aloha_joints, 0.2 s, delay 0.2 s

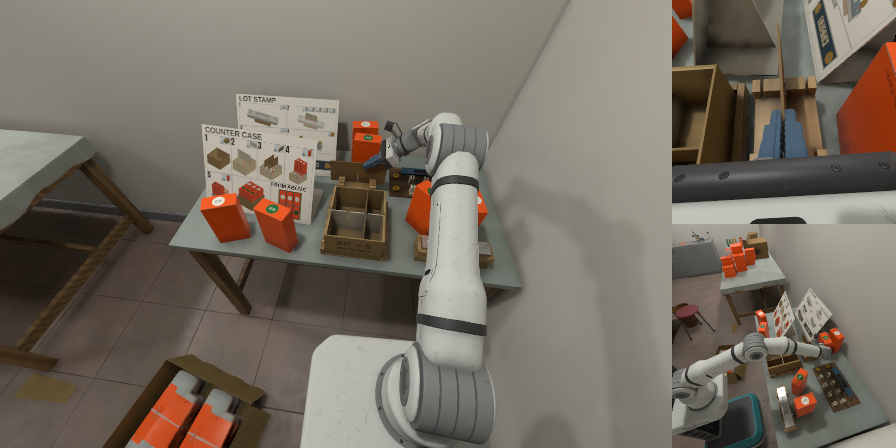R joints 5 62 61 54 71 -118, 771 106 141, 5 76 -65, 100 -4 2, 2. Torso joints 485. Base. Camera -1 156 750, 62 5 -78, 8 -100 0
[0.092, 1.079, 1.057, 0.940, 1.240, -2.063, 0.02, 0.485, 0.000, 0.000, 0.000]

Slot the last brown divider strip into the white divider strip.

[0.094, 1.007, 1.091, 0.935, 1.252, -2.022, 0.00, 0.485, 0.000, 0.000, 0.000]
